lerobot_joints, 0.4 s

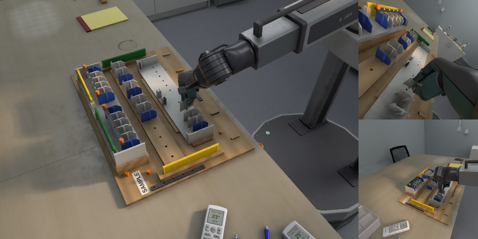R joints -2 82 111 -39 -85 97, 649 -97 88, 0 -3 -100, -1 -100 3, 2, tips 15 39 121, 24 55 121, 7 58 122, -8 28 65, -17 31 57. Torso joints 621. Base. Camera 1000 549 774, -31 -62 -73, -89 46 -1
{"j1.pos": -1.9, "j2.pos": 81.6, "j3.pos": 111.4, "j4.pos": -38.7, "j5.pos": -84.8, "j6.pos": 97.1, "grip.pos": 3, "thumb_x.pos": 15.1, "thumb_y.pos": 38.8, "thumb_z.pos": 121.5, "index_x.pos": 23.6, "index_y.pos": 54.8, "index_z.pos": 121.2, "middle_x.pos": 6.6, "middle_y.pos": 57.5, "middle_z.pos": 122.3, "ring_x.pos": -7.7, "ring_y.pos": 28.5, "ring_z.pos": 65.2, "little_x.pos": -16.8, "little_y.pos": 30.8, "little_z.pos": 57.5, "t1.pos": 621.0, "forward.pos": 0.0, "left.pos": 0.0, "turn_left.pos": 0.0}

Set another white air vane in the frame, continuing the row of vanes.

{"j1.pos": -1.9, "j2.pos": 81.0, "j3.pos": 114.2, "j4.pos": -38.7, "j5.pos": -84.4, "j6.pos": 97.5, "grip.pos": 0, "thumb_x.pos": 16.1, "thumb_y.pos": 46.6, "thumb_z.pos": 118.5, "index_x.pos": 22.8, "index_y.pos": 51.2, "index_z.pos": 120.2, "middle_x.pos": 6.2, "middle_y.pos": 54.1, "middle_z.pos": 121.6, "ring_x.pos": -7.7, "ring_y.pos": 28.5, "ring_z.pos": 62.2, "little_x.pos": -16.0, "little_y.pos": 30.8, "little_z.pos": 57.9, "t1.pos": 621.1, "forward.pos": -0.2, "left.pos": -0.1, "turn_left.pos": 0.0}
